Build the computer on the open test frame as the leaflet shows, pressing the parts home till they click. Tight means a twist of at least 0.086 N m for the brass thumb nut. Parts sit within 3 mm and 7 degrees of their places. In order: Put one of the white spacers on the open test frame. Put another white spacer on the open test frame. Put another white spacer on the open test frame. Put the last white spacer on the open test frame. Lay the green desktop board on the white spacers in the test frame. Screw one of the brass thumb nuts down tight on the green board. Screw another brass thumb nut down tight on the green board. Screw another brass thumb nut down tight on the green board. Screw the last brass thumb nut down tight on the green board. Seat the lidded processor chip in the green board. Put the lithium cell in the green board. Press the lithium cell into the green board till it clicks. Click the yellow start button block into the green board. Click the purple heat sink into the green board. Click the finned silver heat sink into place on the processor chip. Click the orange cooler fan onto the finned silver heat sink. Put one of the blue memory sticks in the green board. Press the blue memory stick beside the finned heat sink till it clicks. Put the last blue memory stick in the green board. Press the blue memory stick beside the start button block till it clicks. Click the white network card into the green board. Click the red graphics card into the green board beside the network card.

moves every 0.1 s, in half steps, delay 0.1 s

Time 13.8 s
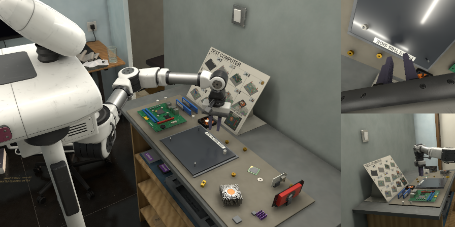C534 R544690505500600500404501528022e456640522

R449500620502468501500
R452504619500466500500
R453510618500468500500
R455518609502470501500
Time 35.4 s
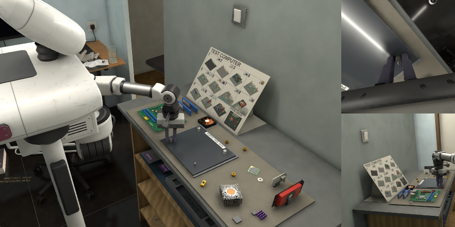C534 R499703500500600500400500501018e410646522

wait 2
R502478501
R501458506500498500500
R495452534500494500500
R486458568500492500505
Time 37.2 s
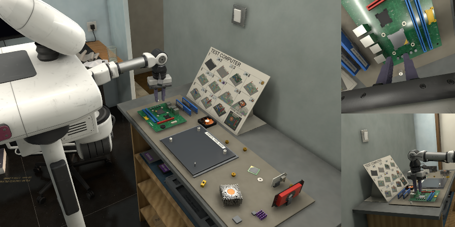C534 R485693571500600499405499469023e410642521

R487528570
R494528541502496501500
R499518517
hold
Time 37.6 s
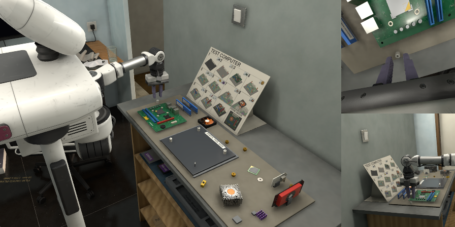C534 R482698587500600500407500463023e417644523

hold
hold
R500516500
R502532501
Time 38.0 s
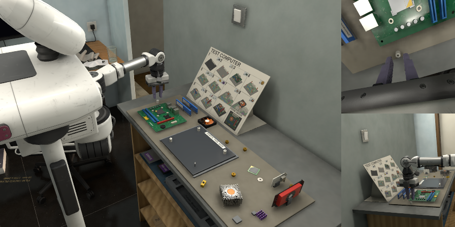C534 R482699587500600500407500463023e418645523

R502538501
R500530500
R501518498
hold
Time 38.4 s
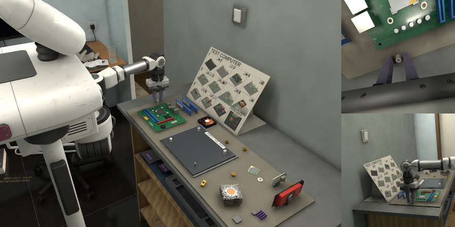C534 R482705587500600500407500463023e418648524

R500500500
R500498500500500500493
R500498500
R500500500
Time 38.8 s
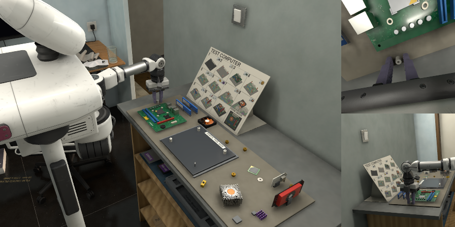C534 R482706587500600500407500463023e418648524

hold
R500500500500500500494
R500500500
R500500500500500500496
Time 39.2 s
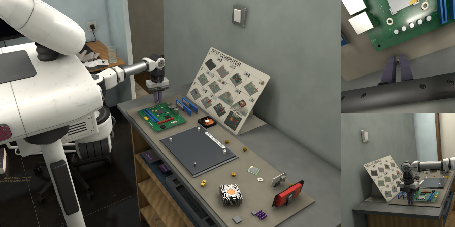C534 R482706587500600500407500463011e418648524

hold
hold
hold
R502482494
R505462484
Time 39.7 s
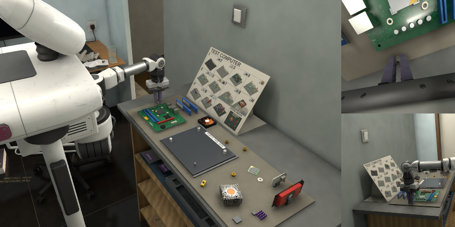C534 R482706587500600500407500463010e418648524

R515448454e479482494
R525450424
R533460400
R536470387
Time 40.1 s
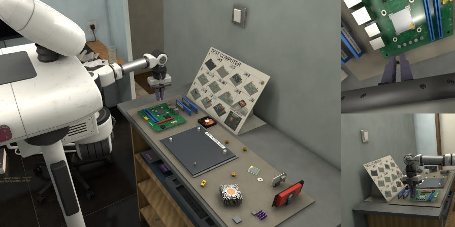C534 R486696576500600501407500463010e414645522

R539480379
R539484379498500499500
R539490379
R539494379
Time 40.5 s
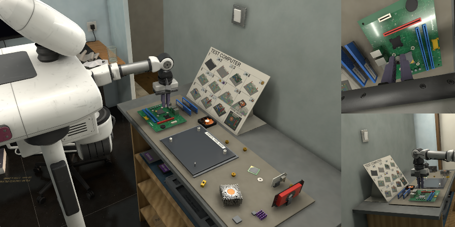C534 R494692551500600501407500463010e409641521

R540496377
R542498376
R540500377
R540502377e542502511
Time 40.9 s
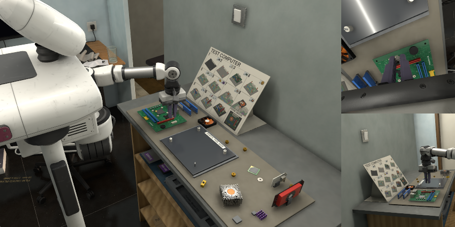C534 R502691526500600501407500463010e410639521

R539502379e549500512
R539502379
R539502379
R539502379
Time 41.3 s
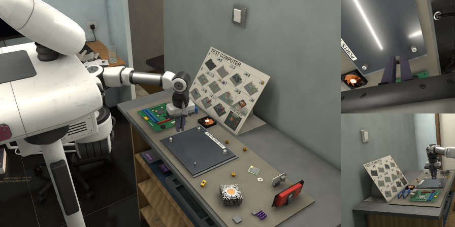C534 R509691500500600501407500463010e420638523

R541506380
R540508382
R538510388
R532512399
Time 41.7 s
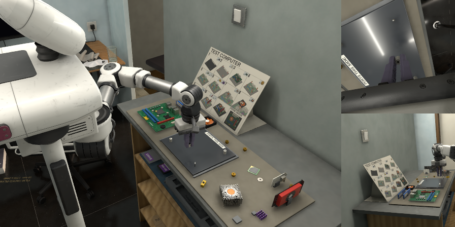C534 R517692475499600500407500463010e438635524

R523516427
R514516455
R507510480
R502504494
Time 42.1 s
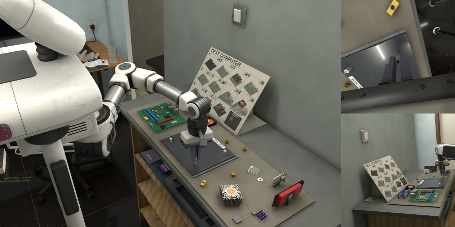C534 R522695462500600500407500463010e454635522

hold
hold
R500502500
R500506497
R498510496
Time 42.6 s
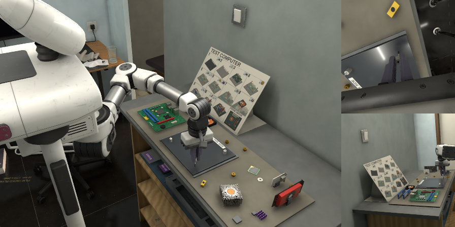C534 R522696461500600500407500463010e454635522

R500510497
R501510498
R500510500
R500512500
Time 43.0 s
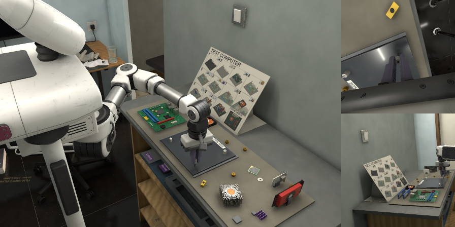C534 R522698461500600500407500463010e455636522

R500512500
R500510500
R500500500
hold
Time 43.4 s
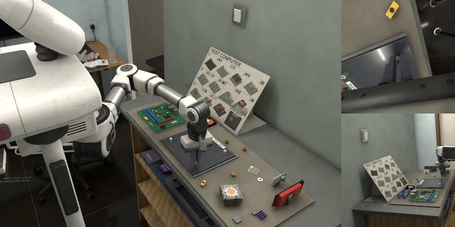C534 R522699461500600500407500463010e455637522

hold
hold
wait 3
R501502498
R500502497
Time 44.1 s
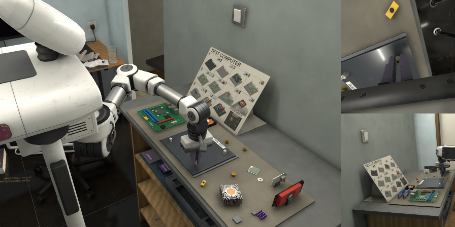C534 R522699461500600500407500463010e455636522

R500504497
hold
R500504500
R500504503500500497500
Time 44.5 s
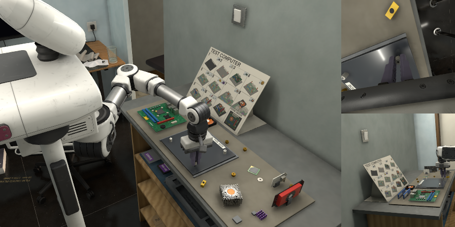C534 R522700461500600500407500463010e455637522

R500506503
R499508502
R500510500
R500510500
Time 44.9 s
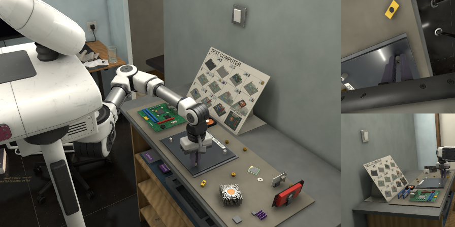C534 R522701461501600500407501463010e454637522

R500510500
R500508500
R500506500
hold
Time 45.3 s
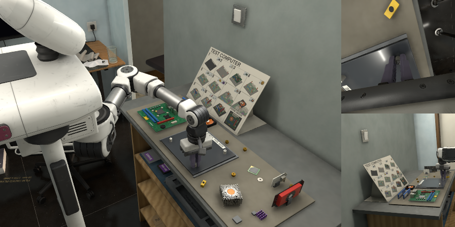C534 R522703461501600500407501463010e455638522

hold
R500502500500500500510
R500502500500500500508
hold
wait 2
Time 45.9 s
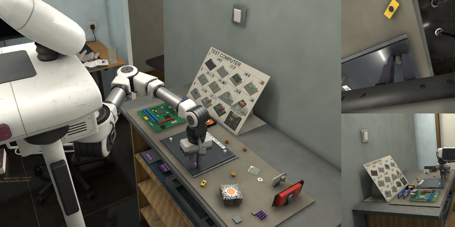C534 R522703461501600500407501463020e455638522

hold
hold
hold
R499480502
R498458509
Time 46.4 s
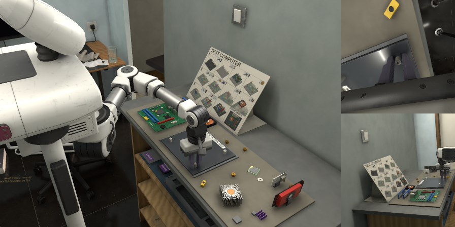C534 R522703461501600500407501463018e455638523

R492444537500498500500
R487444570499496502519
R481454598499496502500
R478468614502494501500
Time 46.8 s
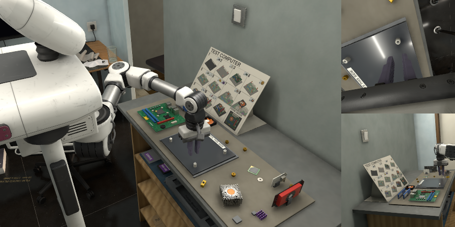C534 R520692471501600499408500461021e447634523

R475482622502494501500
R474488623502494501500
R474494623500496500500
R475496622500496500500
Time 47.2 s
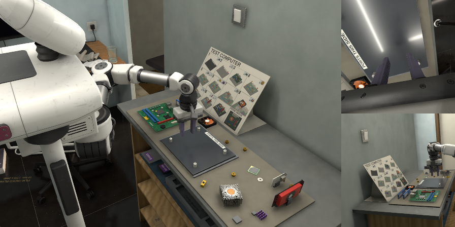C534 R515688496500600500410500457037e430634524

R477500623502494501500
R477500623502494501500
R474502623502494501500
R474502623
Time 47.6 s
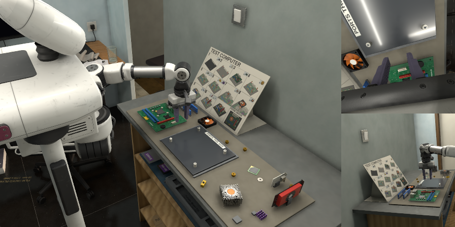C534 R510688522500600499411500454037e420636523

R475506622501496498500e490514500
R476508620501494498500e500518503
R477512613502494501500
R481516601502496501500
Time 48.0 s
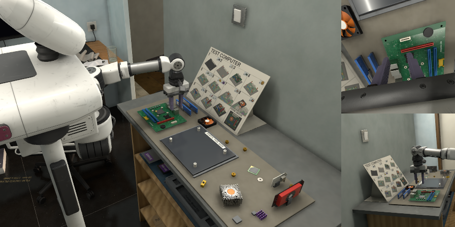C534 R505689547500600499413500451037e417639523

R487520573503496500500
R493520542
R498512519
hold
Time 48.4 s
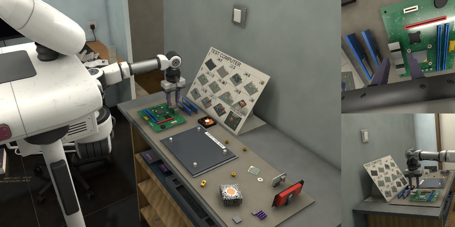C534 R502693561500600500414500449037e419641523

hold
R501500498
R501504498
R504514498
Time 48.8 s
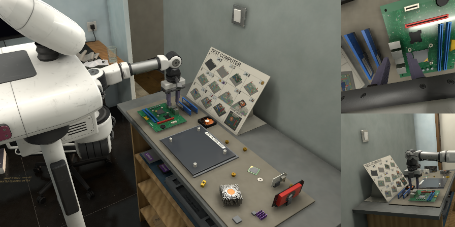C534 R502693561500600500414500449037e420641523

R506528499
R504534498
R500536500
R500532500
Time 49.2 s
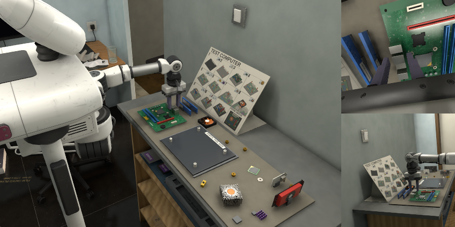C534 R503699561500600500414500449037e420644524

R500528500
R500516500
R500506500
hold
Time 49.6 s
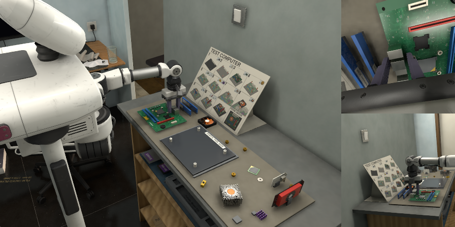C534 R503703561500600500414500449037e420646524

R500500500500500500463
hold
hold
hold
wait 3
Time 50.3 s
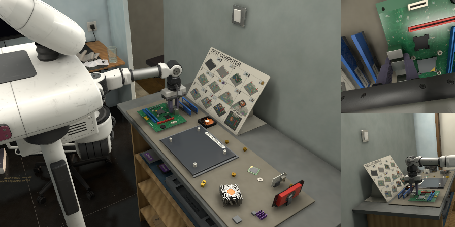C534 R503703561500600500414500449024e420647524

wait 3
R502482497
R508464489
R522450464
R539448439
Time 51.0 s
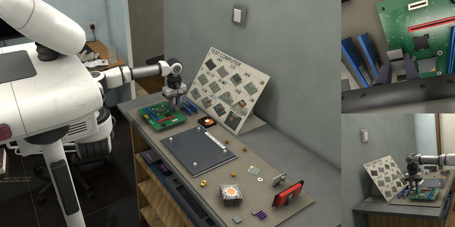C534 R504699559501600501414501449024e420645524

R552458419
R559470406
R563484400
R563490400
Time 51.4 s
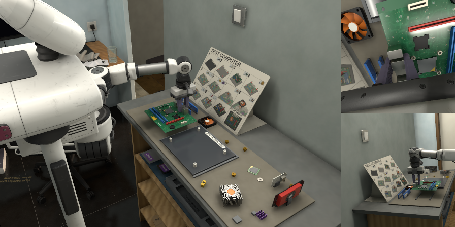C534 R515691542501600501414501449024e425640524

R563496400
R563498400
R563500400
R562502402
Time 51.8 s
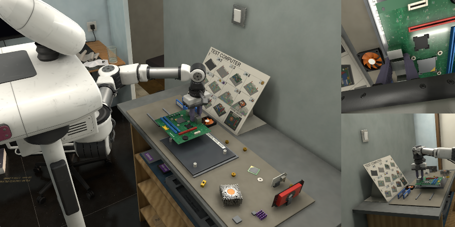C534 R528691521500600501414501449024e436638525

R559506409
R551510420e566508492
R536512442
R521514466
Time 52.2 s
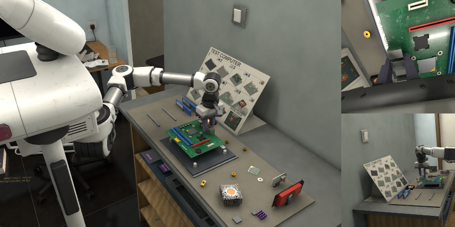C534 R540693503500600501414500449024e450638523

R509508484
hold
hold
R499498502
R499498502499500502500
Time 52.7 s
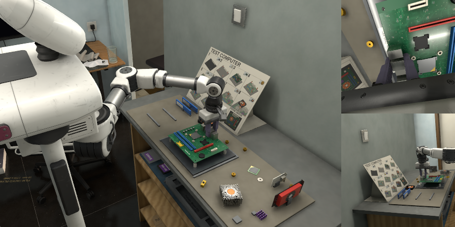C534 R542695499501600500414501449024e454639523

hold
R500500500
R501504498500500503500
R500508497499500504500
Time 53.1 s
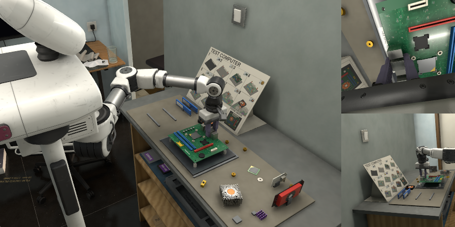C534 R542695500500600500414500449024e454640523

R498508499
R500508500
R500506500
R500508500
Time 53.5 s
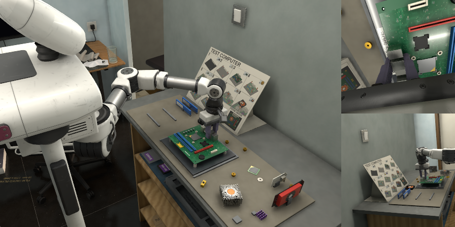C534 R542697499499600500414499449024e455640523

R498508499
R498506499
hold
hold
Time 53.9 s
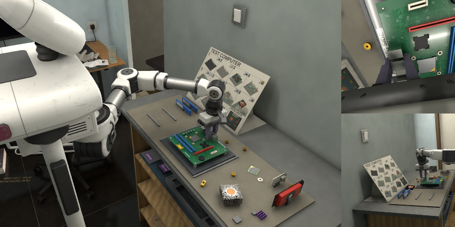C534 R542698499499600500414499449024e454641523

R500498500
hold
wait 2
R500500500500500500510
R500500500500500500506
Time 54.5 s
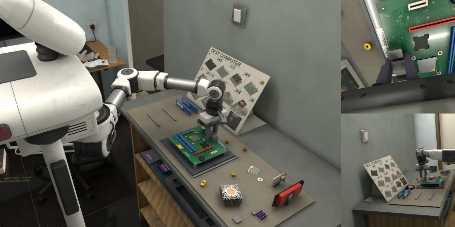C534 R542698499499600500414499449024e455641523

hold
hold
hold
hold
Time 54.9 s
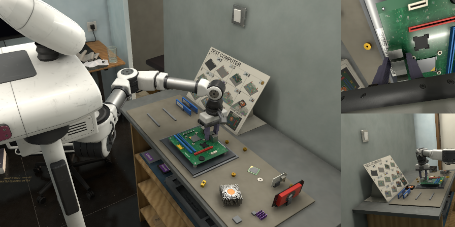C534 R542698499499600500414499449031e455641523

hold
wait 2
R500484500
R500466500
R498444499
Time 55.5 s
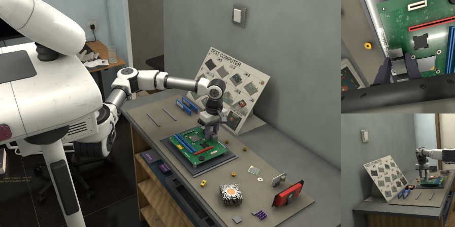C534 R542696499499600500414499449030e455641523

R501434498500496500500
R510450500500474500500
R522474501501450498500
R530492500501432498500
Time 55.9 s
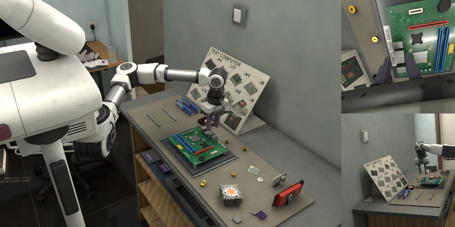C534 R543685499499600500421499439030e455635522

R532498501500424500495
R532500501500422500500
R532500501501422498500
R533502500501422498500
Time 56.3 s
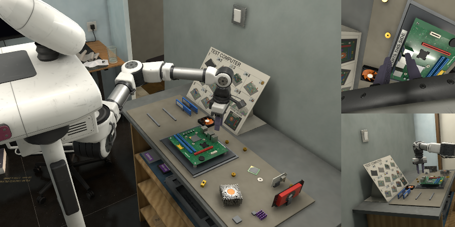C534 R550685499499600499464499407030e461632520

R532506501501420498500
R532516501501420498500
R532528501501422498500
R527548501500434500500
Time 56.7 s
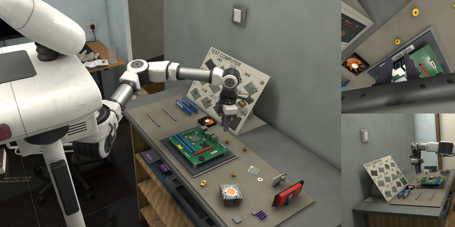C534 R556687500500600500520500402025e466630518

R522562501500448500500
R513556500501468498500
R506540499501486498500
R500522500
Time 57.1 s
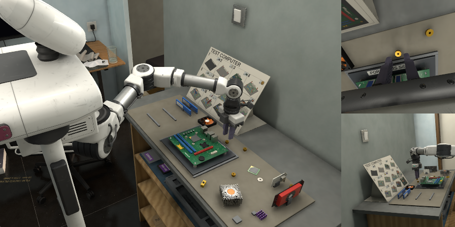C534 R560698500500600500550500414025e471634517

R500508500500500500500
hold
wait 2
R500510500
R500522500
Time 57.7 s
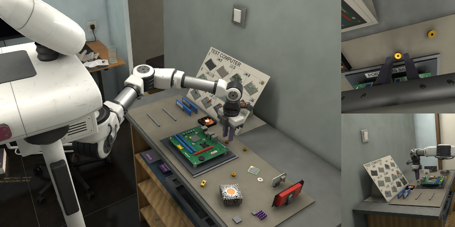C534 R560700500500600500551500414025e471635517

R501528498
R500524500
R500514500
hold
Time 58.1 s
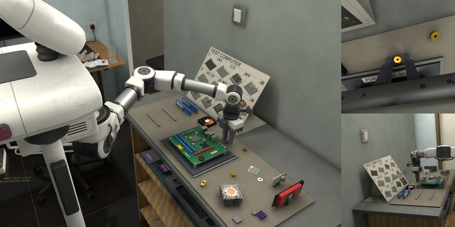C534 R560705500500600500551500414025e471637517

hold
R500500500500500500474
hold
hold
hold
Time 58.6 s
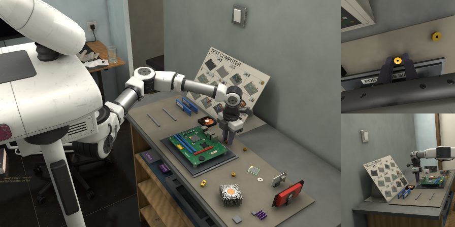C534 R560705500500600500551500414016e471638517

hold
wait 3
R500480500500498500500
R496458502500492500500
R486436509500472500500
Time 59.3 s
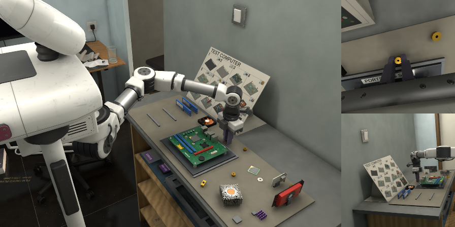C534 R560704500500600500551500414013e471637517

R475428516500450500500
R467438523500432500500
R461458525500422500500e461474508
R459476527500418500500e458480509
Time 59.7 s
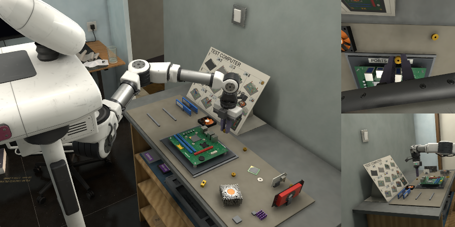C534 R556691503500600500576500434013e466629517

R459486527500416500500
R459494527500416500500
R459498527500416500500
R459500527500418500500
